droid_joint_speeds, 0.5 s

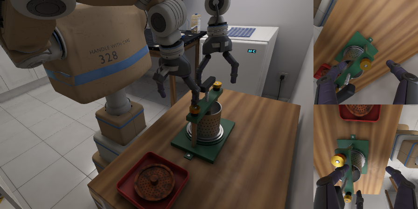R joints 121 9 -106 92 -67 30 -3, 397 -66 169, 0 17 -99, -100 1 0, 91, tips 0 -49 147, 0 58 146. L joints 121 5 -109 80 -70 26 32, 458 81 171, 12 -12 -99, 70 71 0, 100, tips 0 59 146, 0 -58 147. Torso joints 455. Base. Camera 640 -469 459, -53 65 -54, 80 59 -9

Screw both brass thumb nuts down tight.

[0.01, -0.10, -0.26, -0.47, 0.03, 0.26, -0.63, 0.17, 0.000, -0.016, -0.004, 0.000, 0.000, 0.000, 0.00, 0.00, 0.00, 0.01, 0.00, 0.00, 0.00, 0.20, 0.000, 0.000, 0.000, 0.000, 0.000, 0.000, 0.000, 0.000, 0.000, 0.000]
